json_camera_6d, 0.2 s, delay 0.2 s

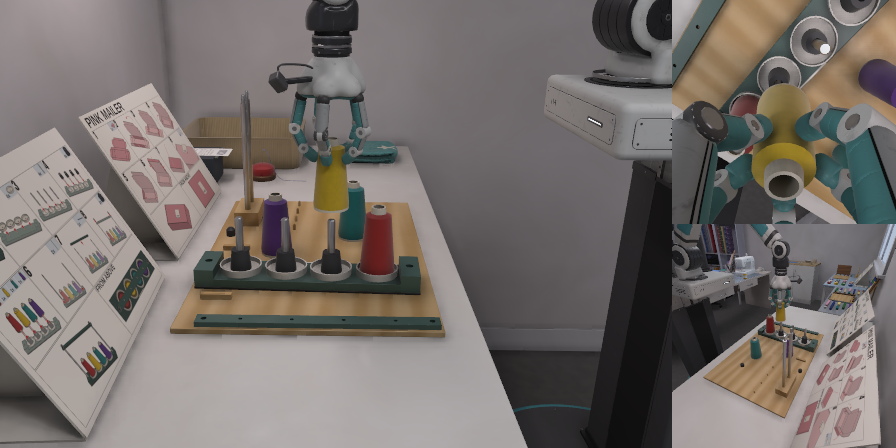R -7 -112 988, -1 94 35, 25 -34 90, 38, tips 0 -27 146, 26 -9 146, 16 22 146, -16 22 146, -26 -8 146. Base. Camera 471, 1 -94 -35
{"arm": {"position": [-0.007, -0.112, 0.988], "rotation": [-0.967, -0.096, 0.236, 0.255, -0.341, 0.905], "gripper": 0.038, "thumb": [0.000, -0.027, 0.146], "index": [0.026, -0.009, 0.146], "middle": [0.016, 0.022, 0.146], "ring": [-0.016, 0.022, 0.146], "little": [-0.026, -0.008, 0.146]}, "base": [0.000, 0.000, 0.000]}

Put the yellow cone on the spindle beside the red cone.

{"arm": {"position": [-0.007, -0.099, 0.983], "rotation": [-0.965, -0.098, 0.244, 0.263, -0.340, 0.903], "gripper": 0.024, "thumb": [0.000, -0.014, 0.140], "index": [0.009, -0.003, 0.137], "middle": [0.005, 0.007, 0.137], "ring": [-0.006, 0.008, 0.138], "little": [-0.008, -0.004, 0.137]}, "base": [0.000, 0.000, 0.000]}
